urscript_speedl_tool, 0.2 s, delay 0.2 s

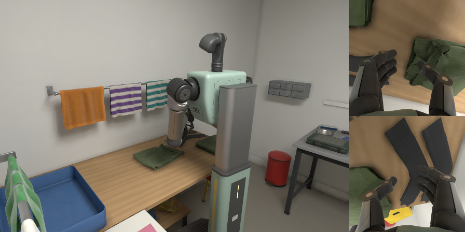R 114 649 1693, -14 99 10, -65 -17 74, 45, tips 0 -31 145, 23 31 146, 0 31 147, -23 30 147. L 57 659 1527, 0 100 0, -50 0 -87, 45, tips 0 32 145, 23 -30 147, 0 -31 147, -23 -31 147. Base. Camera 1550, 0 30 95, 100 -1 0

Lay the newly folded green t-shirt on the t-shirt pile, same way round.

speedl(in_tool([-0.008, -0.001, 0.001, 0.00, 0.01, 0.00]), a=5) # right
rq_move(164) # right
set_thumb([0.000, 0.000, 0.000]) # right
set_index([0.000, 0.000, 0.000]) # right
set_middle([0.000, 0.000, 0.000]) # right
set_ring([0.000, 0.000, 0.000]) # right
speedl(in_tool([0.006, -0.009, 0.000, -0.01, 0.00, 0.00]), a=5) # left
rq_move(163) # left
set_thumb([0.000, 0.000, 0.000]) # left
set_index([0.000, 0.000, 0.000]) # left
set_middle([0.000, 0.000, 0.000]) # left
set_ring([0.000, 0.000, 0.000]) # left
set_base([-0.015, 0.109, -0.03])
